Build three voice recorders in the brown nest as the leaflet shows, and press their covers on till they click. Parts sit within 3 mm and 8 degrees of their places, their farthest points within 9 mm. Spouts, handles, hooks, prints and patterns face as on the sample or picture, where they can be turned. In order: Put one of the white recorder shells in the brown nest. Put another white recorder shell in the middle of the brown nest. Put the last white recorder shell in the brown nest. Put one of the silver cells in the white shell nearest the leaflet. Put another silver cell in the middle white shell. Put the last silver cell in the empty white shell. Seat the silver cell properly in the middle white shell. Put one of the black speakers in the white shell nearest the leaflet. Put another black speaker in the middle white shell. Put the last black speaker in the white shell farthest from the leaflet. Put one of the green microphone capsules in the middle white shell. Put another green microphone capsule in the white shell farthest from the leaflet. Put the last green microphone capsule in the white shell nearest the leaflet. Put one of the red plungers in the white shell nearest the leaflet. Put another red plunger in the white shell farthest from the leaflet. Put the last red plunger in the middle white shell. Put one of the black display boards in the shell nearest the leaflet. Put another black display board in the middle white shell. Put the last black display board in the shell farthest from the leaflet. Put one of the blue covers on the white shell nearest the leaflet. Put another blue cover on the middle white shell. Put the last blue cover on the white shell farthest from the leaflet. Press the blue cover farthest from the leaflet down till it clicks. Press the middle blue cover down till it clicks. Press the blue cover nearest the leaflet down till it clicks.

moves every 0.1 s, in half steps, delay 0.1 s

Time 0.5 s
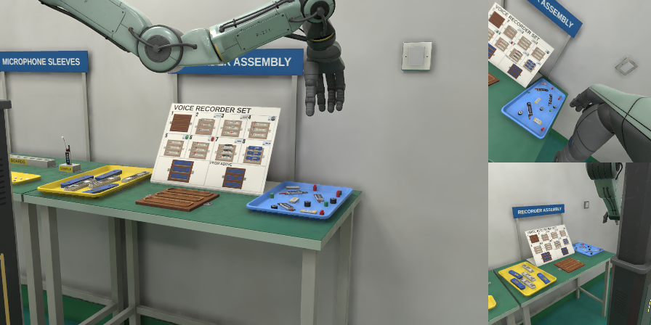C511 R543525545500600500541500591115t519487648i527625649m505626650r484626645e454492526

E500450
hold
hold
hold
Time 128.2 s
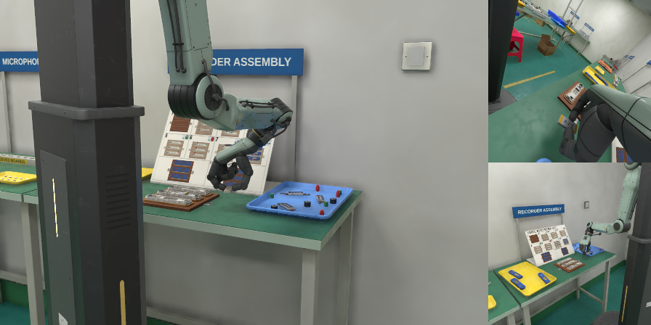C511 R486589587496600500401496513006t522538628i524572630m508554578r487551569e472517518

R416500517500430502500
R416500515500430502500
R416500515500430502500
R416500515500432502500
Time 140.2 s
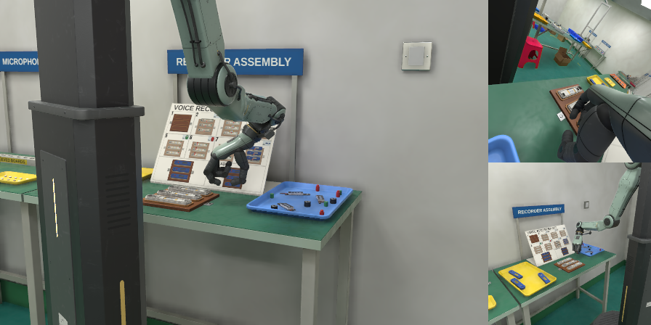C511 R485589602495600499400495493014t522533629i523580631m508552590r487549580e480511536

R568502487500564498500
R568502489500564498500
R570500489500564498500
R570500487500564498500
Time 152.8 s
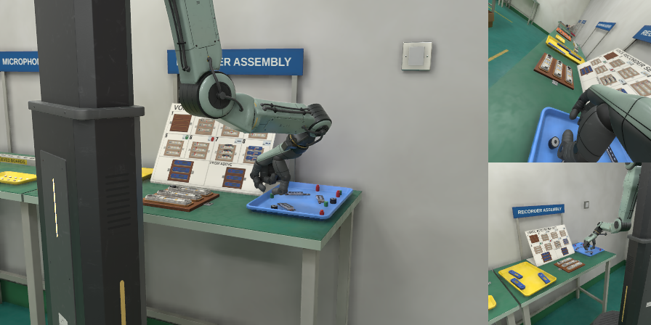C511 R519591586496600505427493568013t523533629i524579631m508553590r487548579e478516516

R516524490
R502514498
hold
hold
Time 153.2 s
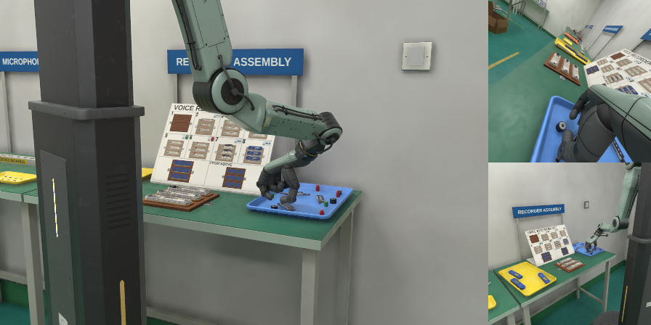C511 R522596584495600504423494563013t523533629i524579631m508553590r487548579e485514520

hold
hold
R496506496
R492512492
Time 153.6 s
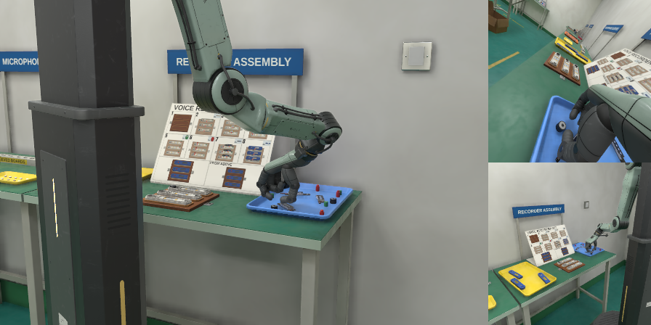C511 R522596584496600504423494563013t523533629i524579631m508553590r487548579e485514520

R492520492
R494524494500498498500
R496518496
R498510500500500500500
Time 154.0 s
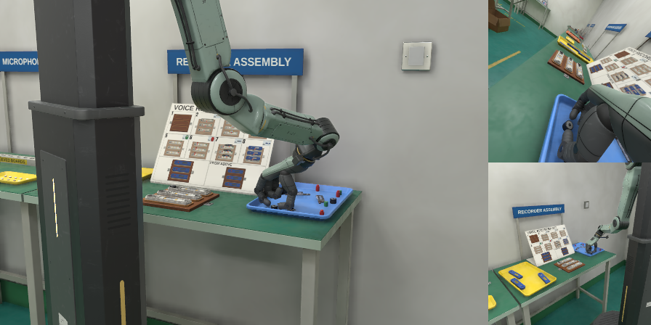C511 R521600583496600503422495563013t523533629i524579631m508553590r487548579e484514519

R500506500
hold
hold
Rt500502500i500498500
Rt500505500i500495500
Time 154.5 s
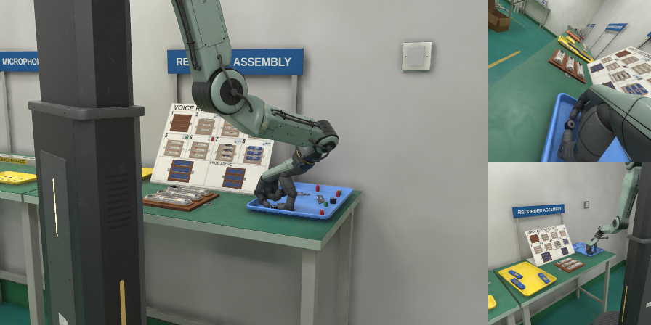C511 R521601582496600503422495563013t523533629i524579631m508553590r487548579e484514520

Ri500495500
Ri501495500
Ri501495500
Rt500498499i500498499
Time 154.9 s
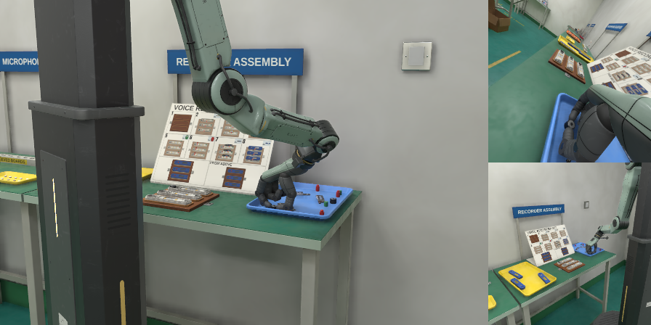C511 R521601582496600503422495563007t523538629i524574631m508553590r487548579e484514520

Rt500500499i500498498m500500497r500500497
Rm500499496r500500496
Rt500504499i500497499
Rm500500496r500500497
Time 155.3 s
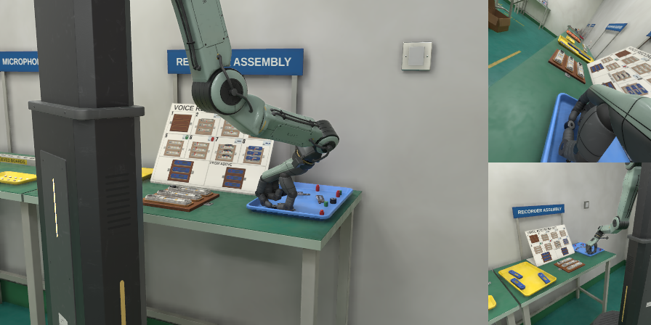C511 R521601582496600503422495563007t522536628i524572630m508553587r487549577e484514520

Rm500500496r500500497
R500498500m500500496r500501497
R500492500m500500497
R498484500m500501498r500501498
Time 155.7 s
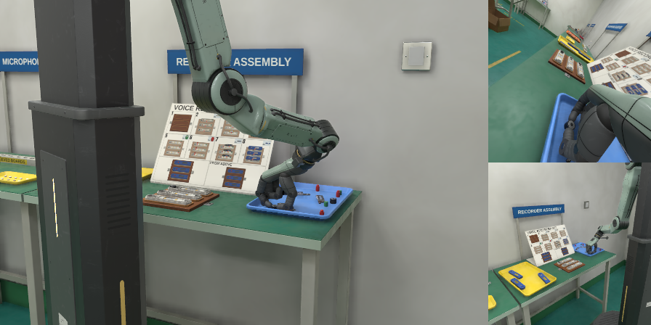C511 R521601582496600503422495563006t522537628i524572630m508552582r487549573e484514520

R490464504500504500500
R478448508500510500500
R452452519500522500500
R422464529498534500500
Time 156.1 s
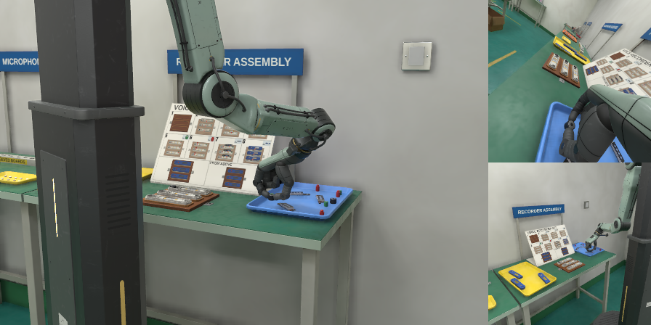C511 R517592584497600504426495567006t522537628i524572631m508553580r487550571e480516517

R402482535500542500500
R397494539502544500500
R402498535502542502500
R414500531502538502500
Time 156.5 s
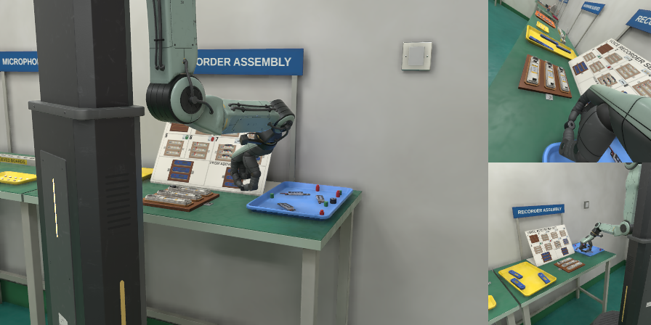C511 R496589592498600503451497587006t522537628i524572631m508553580r487550571e463518504

R420502531502536500500
R428500527502532500500
R436500523502528500500
R442502523502528500500
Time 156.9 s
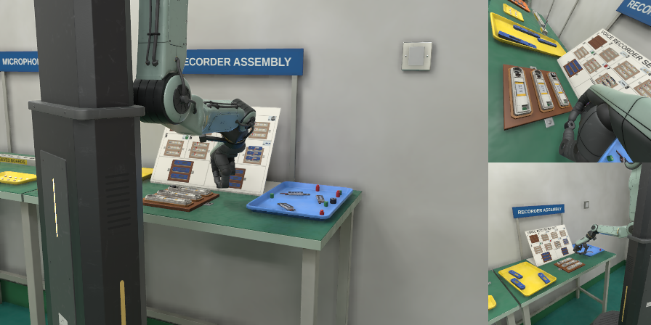C511 R480589598500600503475497597006t522537628i524572631m508553580r487550571e457517493

R442502523502526502500
R444500521502524502500
R446500521500524500500
R446500521500524500500
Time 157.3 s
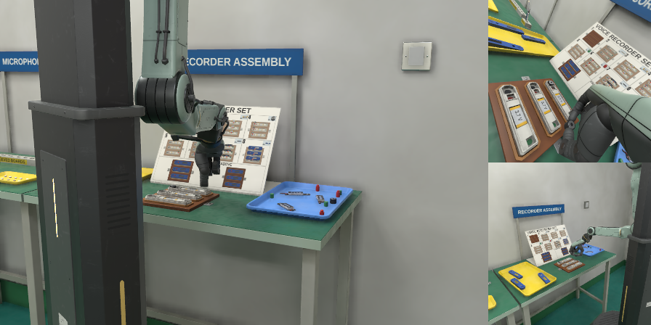C511 R467589603500600503494497600006t522537628i524572631m508553580r487550571e459516488

R448500521500522502500
R448500521500522502500
R446500521502524500500
R444500521502524500500
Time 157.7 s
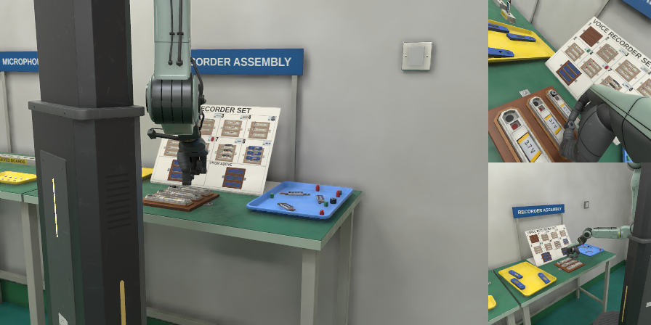C511 R456589608501600503512497599006t522537628i524572631m508553580r487550571e464517491

R444502521500524502500
R444504523500526502500
R440518525498528502500
R442528523498526500500
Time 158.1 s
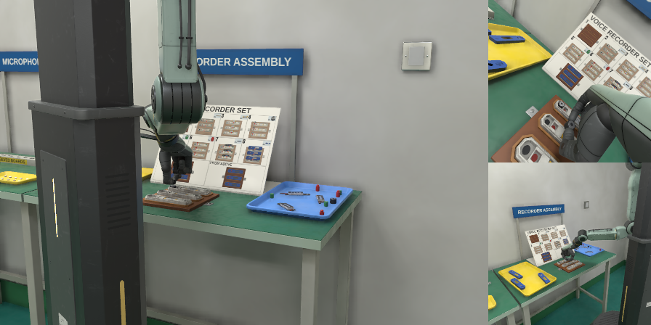C511 R445589612501600504529496596006t522537628i524572631m508553580r487550571e464518499

R462526514500518500500
R484518506
R496508500
hold
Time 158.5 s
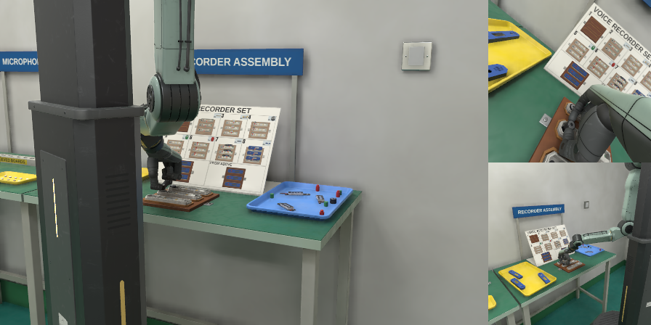C511 R436595616502600503541497591006t522537628i524572631m508553580r487550571e461518508

hold
hold
hold
R500504500
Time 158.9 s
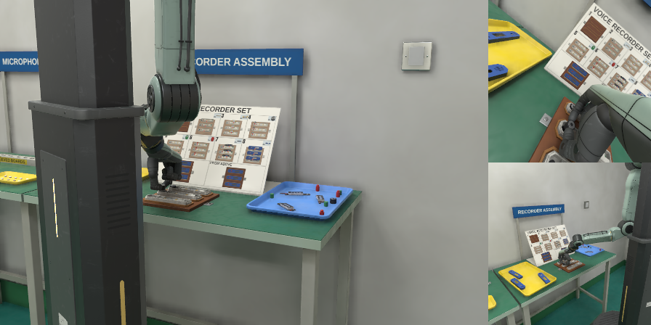C511 R436595616502600503541497591006t522537628i524572631m508553580r487550571e461518508

R500506502
R500506502498500500500t501503499
R500506500
R500504500
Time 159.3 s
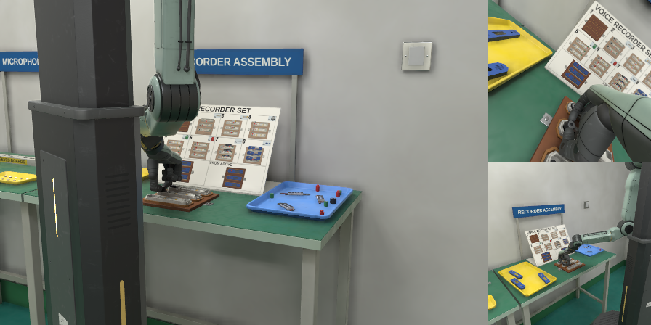C511 R436596616501600502541497591006t522537628i524572631m508553580r487550571e461518509

hold
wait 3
Rt500501500i500499500
Rt500500501i500499500
Rt500499500i500501500
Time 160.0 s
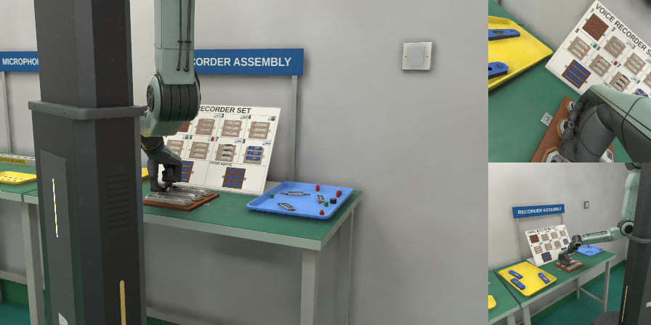C511 R436597616502600502541497591006t523537628i524572631m508553580r487550571e461518509

hold
Rt500499499i500502499
Rt500498500
Rt500496500i499504500
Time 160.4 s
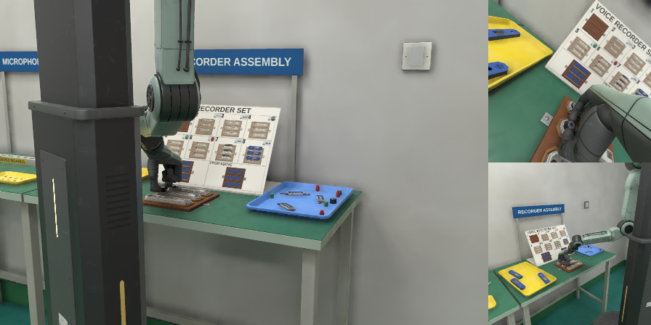C511 R436597616502600502541497591008t523536628i524574631m508553580r487550571e461518509

Rt500498500i499504500m500500502r500499502
Rm500499506r500499505
Rt500501500m500500507r500499506
R500502500m499500506r500500506
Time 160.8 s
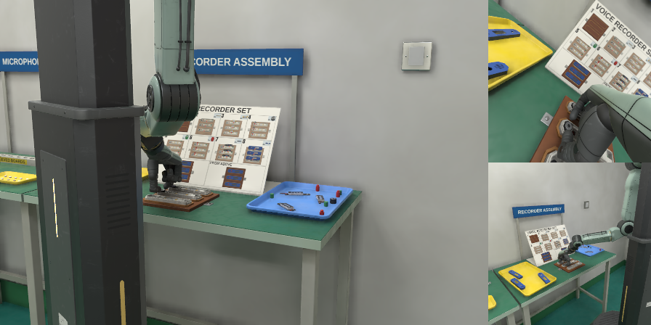C511 R436597616502600502541497591013t523533628i523578630m508553583r487549573e461518509

hold
Rm500500502r500500502
hold
Rm500500501
hold
R500496500
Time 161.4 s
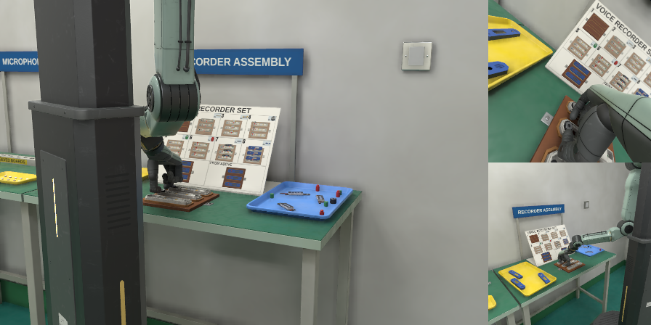C511 R436597616502600502541497591013t523534628i523578630m508553589r487549579e461518509

R500488500
R510476498500502500500t500499500i500501500
R526462496500504500500
R552464491498506502500
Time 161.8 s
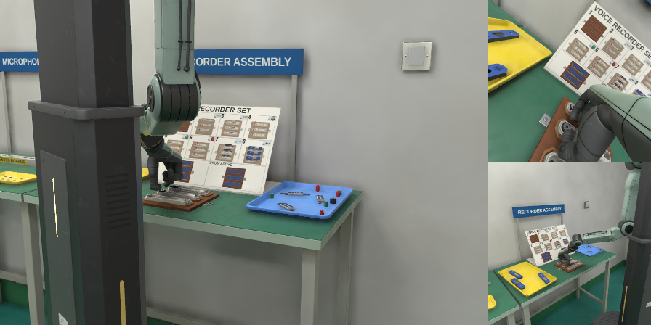C511 R437594616502600502542497591013t523534628i523579630m508552589r487549579e461518508

R584480487496510502500
R604492485494512502500
R614498483494512502500
R618500482496514502500
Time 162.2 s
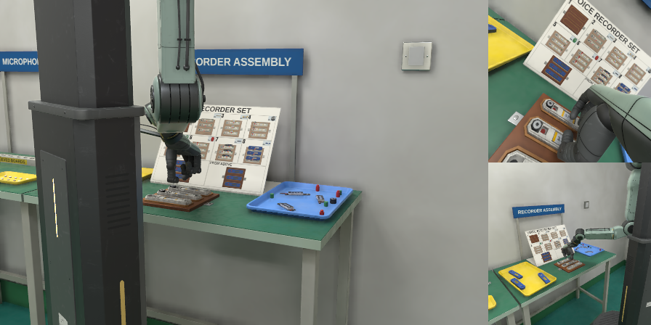C511 R453589613500600499548501588014t522533628i523579630m508553589r487549579e463518502

R618502480496514502500
R618500482494514502500
R620500482494514500500
R620500482496514500500
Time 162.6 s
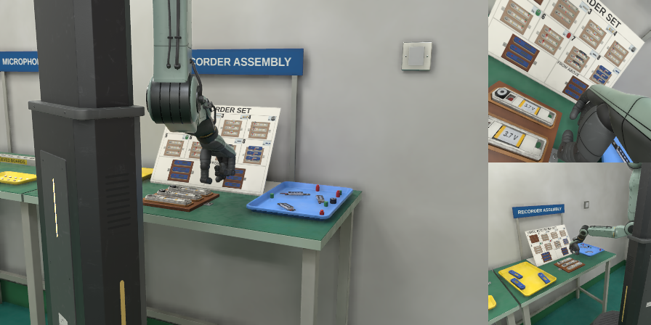C511 R479589609496600495556506582014t523533628i523579630m508553589r487549579e462518499

R620500482496514502500
R620500484494514502500
R620502482494514502500
R620500482494516502500
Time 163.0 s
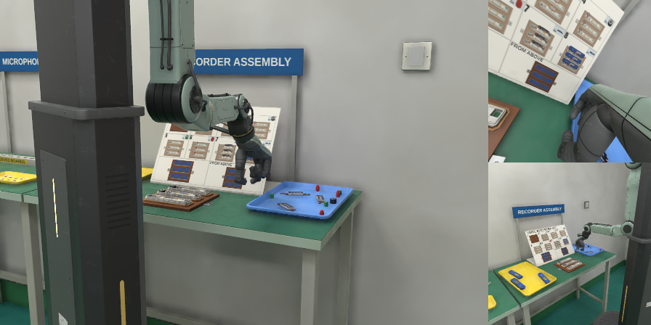C511 R506589604492599492564511576014t522533628i523579630m508553589r487549579e462518504

R620500482494516502500
R620500482494514502500
R620500482496514502500
R618500482496514502500
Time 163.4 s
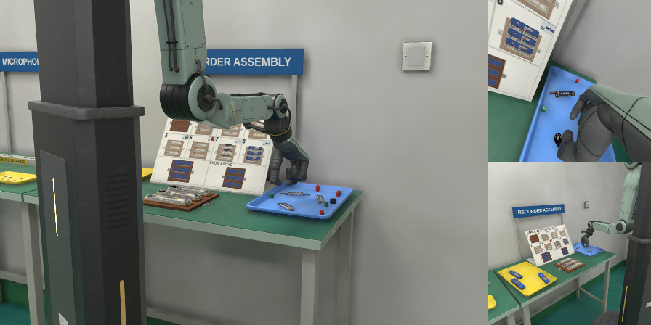C511 R529589601488599490571515569014t522533628i523579630m508553589r487549579e470517514

R616500482494514502500
R604502485496512502500
R580508489496508500500
R550512493498506500500
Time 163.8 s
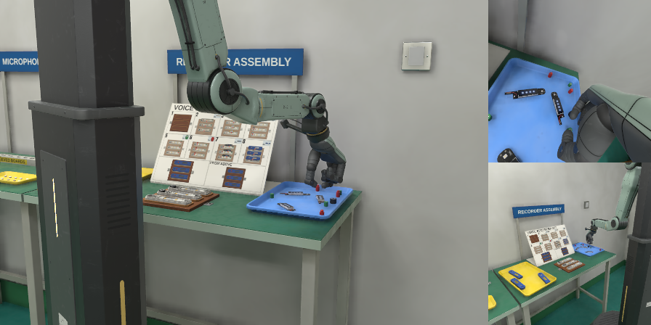C511 R557589596483598489578520560014t522533628i523579630m508553589r487549579e483514523

R522514498
R506512500
R500506502
hold
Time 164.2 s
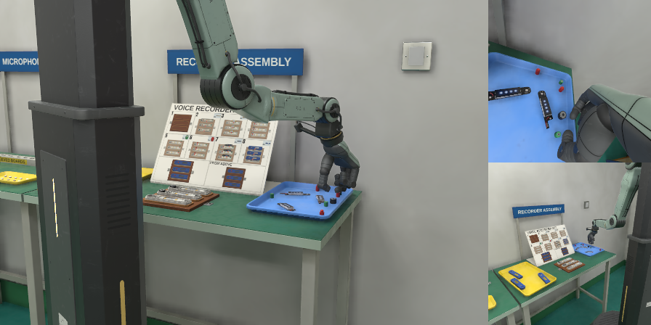C511 R564592595483598488579521557014t522533628i523579630m508553589r487549579e489512526

R500500500
hold
hold
hold
R496506506
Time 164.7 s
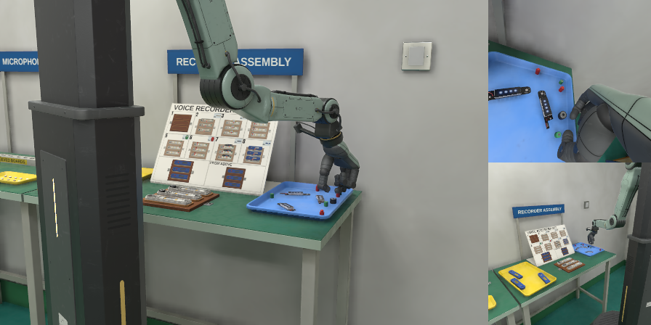C511 R564592595483598488579521557014t523533628i523579630m508553589r487549579e488512526

R492512510
R492518510
R494522506
R498518502
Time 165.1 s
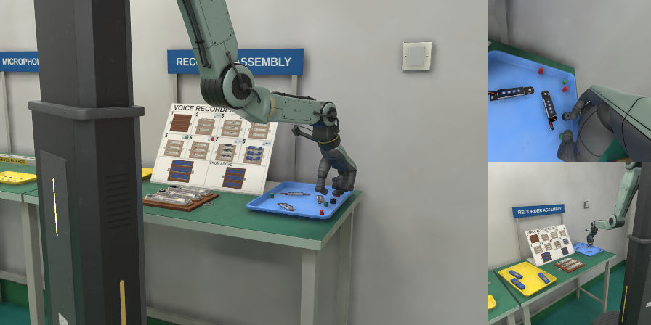C511 R563595597483598488579521557014t523533628i523579630m508553589r487549579e489512527

R498512500
R494504498
R486504496
R474502492
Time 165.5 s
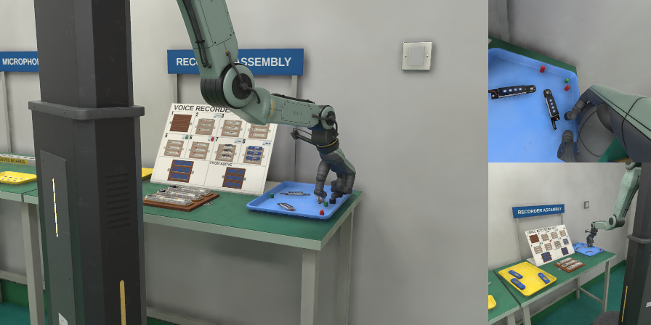C511 R562597597483598488579520557014t522533628i523579630m508553589r487549579e489512528

R464502490
R462502488
R464502488i500501501
R472504490
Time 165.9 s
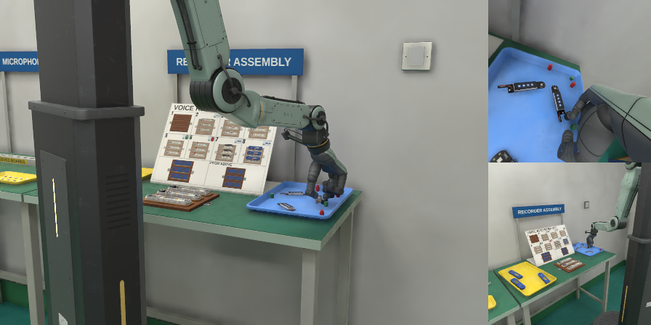C511 R555597595484598488579520557014t522533628i523579630m508553589r487549579e483514524

R480502494i499501501
R490498498
R496492500i499502501
R500486500
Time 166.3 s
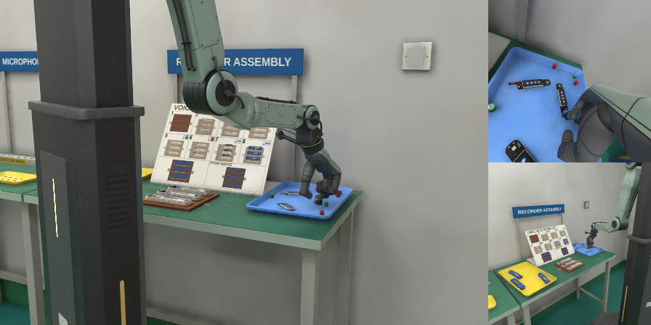C511 R551597594483598488579520557014t522533628i523579631m508553589r487549579e480515521

R502484500500500498500i500499500
R508488502504500492500
R512494504510500486500
R518498506516500478500
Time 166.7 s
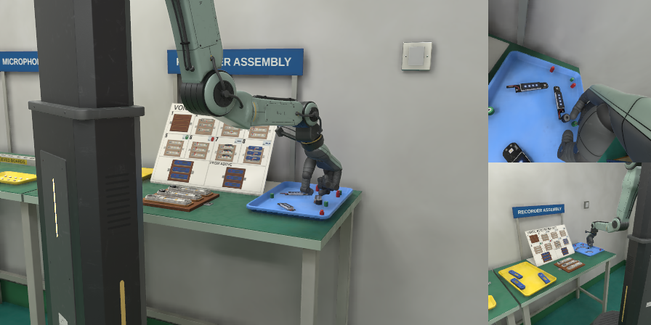C511 R552594595488599490580516558014t522533628i523580631m508553589r487549579e478515520

R522502508520500474500
R516508506516500480500
R508512502508500488500
R504510500504500496500
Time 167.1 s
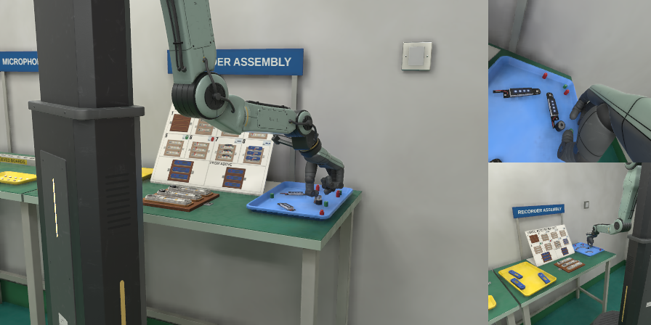C511 R557595596503600502581497559014t522533628i523579631m508553589r487549579e474517516

hold
hold
hold
hold
R502490496
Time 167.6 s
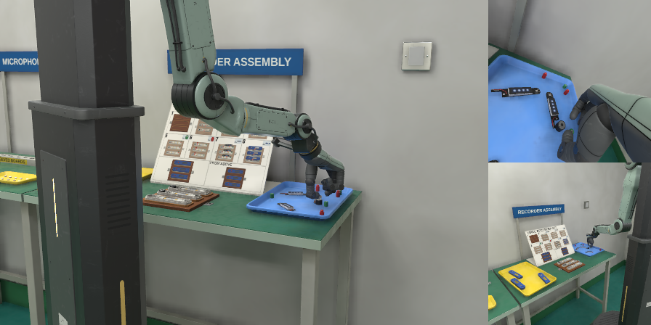C511 R557596596504600503581495559014t522533628i523579631m508553589r487549579e474517515

R508476490
R520460476498500502500
R528450462496500504500
R533456458496500504500
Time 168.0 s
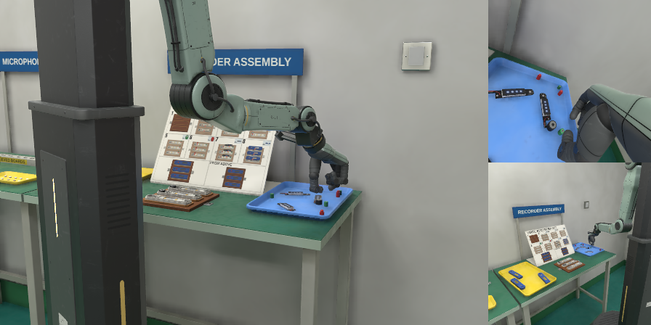C511 R560589592503600502581496559014t523533628i523579631m508553589r487549579e473517514

R531470460496500504500
R524484472
R512492486498500502500
R504498494
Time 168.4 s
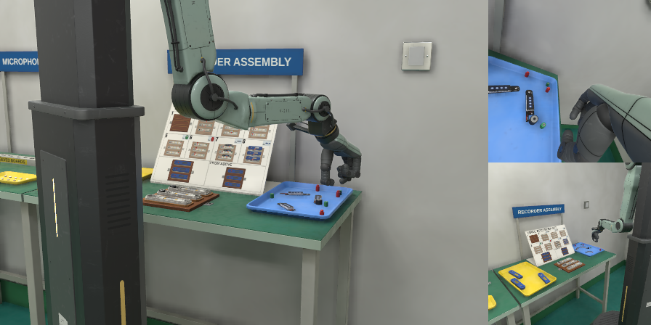C511 R566584585500600500581499559014t523533628i523579631m508553589r487549579e474517513

hold
hold
hold
hold
R496502506
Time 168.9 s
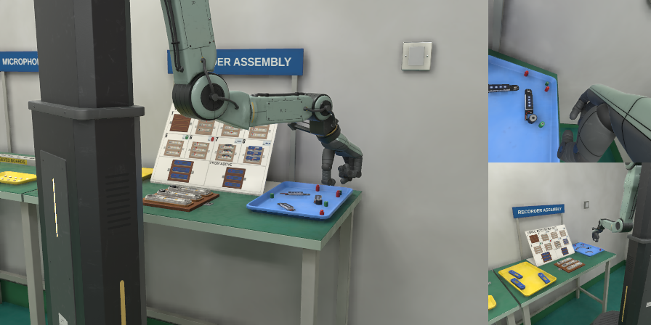C511 R566583584500600500581500559014t523533628i523579631m508553589r487549579e475517513

R488506514502500498500
R476516530502500496500
R465526544502500496500
R465540546504500496500
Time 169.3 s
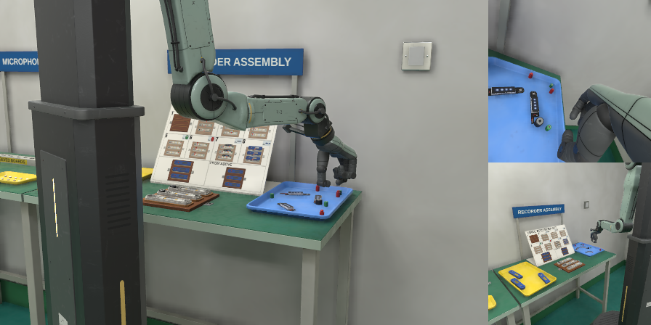C511 R562586589502600501581498559014t522533628i523579631m508553589r487549579e474517513

R470550538504500496500
R482542524
R492524510
R498510502
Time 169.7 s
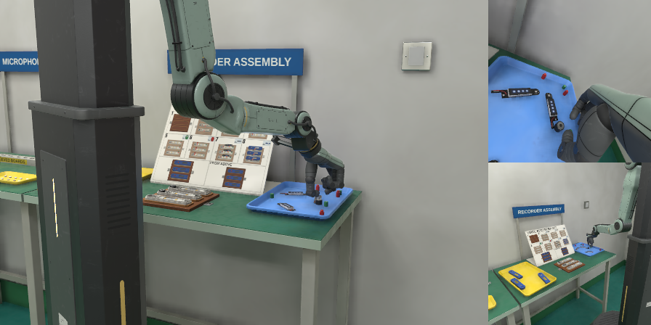C511 R557595597504600502581495559014t523533628i523579631m508553589r487549579e474517515

hold
R500500498
hold
hold
